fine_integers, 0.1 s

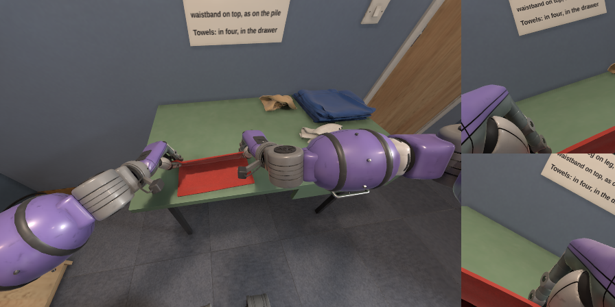R 516 -106 861, 37 14 -92, 93 0 38, 0, tips 13 38 125, 23 48 125, 5 50 127, -13 47 122. L 507 107 865, 35 -37 -86, -93 0 -38, 0, tips 14 -37 125, 21 -52 126, 4 -49 126, -12 -47 122. Base. Head -9 49. Camera 181 -12 1247, 65 -10 -75, -15 -99 0
51575,-10598,86130,20338,20917,5460,0,1267,3778,12502,2299,4798,12495,471,5035,12674,-1275,4690,12170,50687,10685,86532,-20564,22171,-8337,0,1386,-3689,12540,2131,-5153,12599,412,-4920,12601,-1226,-4687,12169,0,0,0,-1516,8507

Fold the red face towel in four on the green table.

50034,-10644,85058,19908,20581,6001,0,1673,5838,11766,2011,3695,12082,494,4196,12239,-1275,4685,12171,48990,10662,85350,-20075,21825,-8611,32,1697,-5943,11693,2012,-3834,12027,473,-4159,12188,-1225,-4758,12168,-4,1,-1,-1526,8507
